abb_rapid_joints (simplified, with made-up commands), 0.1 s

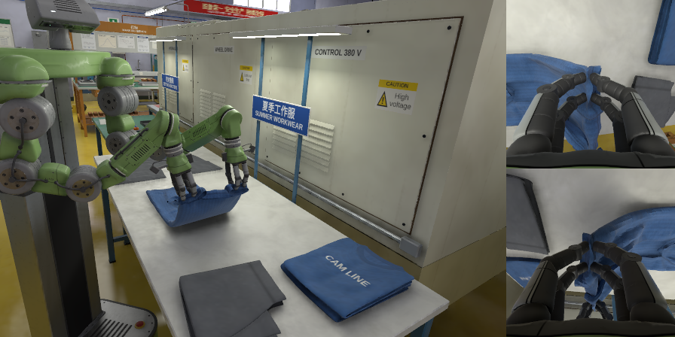R joints -35 -17 78 71 101 165 2, 440 33 206, 23 9 -97, -70 71 -10, 1, tips 19 -8 146, 18 10 146, -18 5 146, -18 -11 146. L joints -2 3 77 44 122 147 -102, 584 179 207, 19 -2 -98, 69 -70 15, 1, tips 18 4 146, 18 -13 147, -18 -11 148, -18 7 147. Torso joints 695. Base. Camera 883 -906 667, -21 92 -33, 97 24 5
T_ROB_R: MoveAbsJ [-34.9,-17.2,78.5,71.0,100.6,165.1,2.0], v10, fine, tool0;
T_ROB_R: g_MoveTo 1.4;
T_ROB_R: Set_thumb [18.7,-7.7,146.4];
T_ROB_R: Set_index [18.4,9.7,146.5];
T_ROB_R: Set_middle [-18.4,5.4,146.1];
T_ROB_R: Set_ring [-18.4,-11.3,146.1];
T_ROB_L: MoveAbsJ [-1.7,2.5,76.7,44.1,121.6,146.9,-102.1], v10, fine, tool0;
T_ROB_L: g_MoveTo 1.3;
T_ROB_L: Set_thumb [18.5,4.4,146.4];
T_ROB_L: Set_index [18.4,-12.9,146.7];
T_ROB_L: Set_middle [-18.4,-11.4,147.7];
T_ROB_L: Set_ring [-18.4,7.0,147.3];
Set_torso [695.3];
Set_base [0.0,0.0,0.0];

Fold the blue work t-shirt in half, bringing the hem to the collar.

T_ROB_R: MoveAbsJ [-37.9,-19.0,81.9,70.4,99.0,165.1,4.0], v150, fine, tool0;
T_ROB_R: g_MoveTo 0.0;
T_ROB_R: Set_thumb [18.7,17.9,130.8];
T_ROB_R: Set_index [18.4,-28.0,121.7];
T_ROB_R: Set_middle [-18.4,-29.5,121.3];
T_ROB_R: Set_ring [-18.4,24.6,123.1];
T_ROB_L: MoveAbsJ [-0.5,-1.2,81.8,44.5,119.7,148.9,-105.1], v300, fine, tool0;
T_ROB_L: g_MoveTo 0.0;
T_ROB_L: Set_thumb [18.3,-22.0,129.8];
T_ROB_L: Set_index [18.4,26.0,122.1];
T_ROB_L: Set_middle [-18.4,29.1,120.2];
T_ROB_L: Set_ring [-18.4,-31.5,119.8];
